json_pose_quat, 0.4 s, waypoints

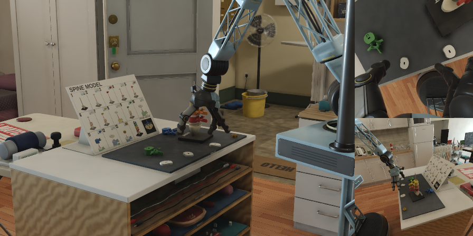R 611 184 106, 26 8 -96, -18 -97 -13, 114, tips 0 -73 177, 30 125 157, 0 65 178, -30 125 157. Base. Camera -864 1511 638, 75 -62 -24, -64 -77 0
{"arm": {"position": [0.611, 0.184, 0.106], "rotation": [0.051, -0.986, 0.099, -0.126], "gripper": 0.114, "thumb": [0.000, -0.073, 0.177], "index": [0.030, 0.125, 0.157], "middle": [0.000, 0.065, 0.178], "ring": [-0.030, 0.125, 0.157]}, "base": [0.000, 0.000, 0.000]}

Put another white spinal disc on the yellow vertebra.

{"arm": {"position": [0.593, 0.225, 0.078], "rotation": [0.057, -0.985, 0.130, -0.097], "gripper": 0.086, "thumb": [0.000, -0.060, 0.176], "middle": [0.000, 0.046, 0.177]}}
